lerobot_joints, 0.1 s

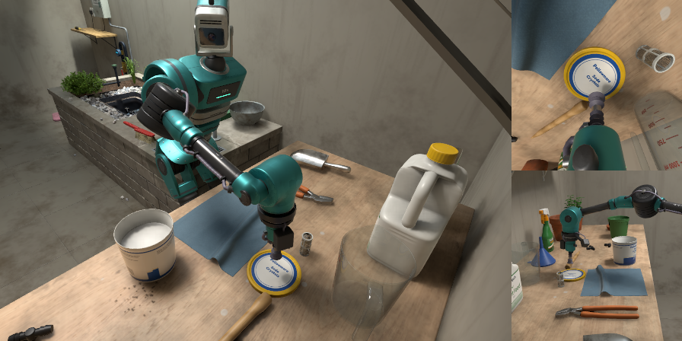R joints -49 145 43 42 -52 72 -155, 601 -324 57, 9 0 -100, 46 89 4, 40. Torso joints 410. Camera 805 -649 505, -53 65 -54, 75 66 4
{"j1.pos": -49.2, "j2.pos": 145.2, "j3.pos": 42.6, "j4.pos": 42.5, "j5.pos": -51.9, "j6.pos": 71.6, "j7.pos": -155.1, "grip.pos": 100, "t1.pos": 410.2}

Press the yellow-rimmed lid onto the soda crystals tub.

{"j1.pos": -51.0, "j2.pos": 145.2, "j3.pos": 42.5, "j4.pos": 42.5, "j5.pos": -51.6, "j6.pos": 69.8, "j7.pos": -155.2, "grip.pos": 0, "t1.pos": 410.1}
